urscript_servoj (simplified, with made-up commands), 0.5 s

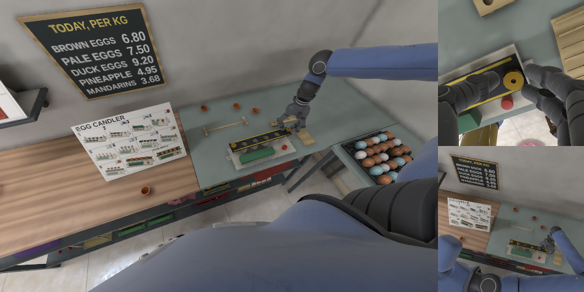R joints 102 73 -122 113 -70 -5 -119, 589 -533 99, -1 -1 -100, -37 -93 1, 29, tips 0 -27 176, 15 26 178, -15 25 178. Torso joints 804. Base. Head -14 56. Camera 124 -27 788, 54 -13 -83, -25 -97 0
servoj([1.7821, 1.2694, -2.1317, 1.9805, -1.2247, -0.0901, -2.0791])
rq_move(206)
set_thumb([0.000, -0.027, 0.176])
set_index([0.015, 0.026, 0.178])
set_middle([-0.015, 0.025, 0.178])
set_torso([0.804])
set_base([0.000, 0.000, 0.0000])
set_head([-0.2486, 0.9798])

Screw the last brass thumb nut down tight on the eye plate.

servoj([1.8052, 1.2700, -2.1662, 1.9840, -1.2053, -0.0856, -2.8446])
rq_move(218)
set_thumb([0.000, -0.021, 0.175])
set_index([0.015, 0.021, 0.177])
set_middle([-0.015, 0.021, 0.177])
set_torso([0.807])
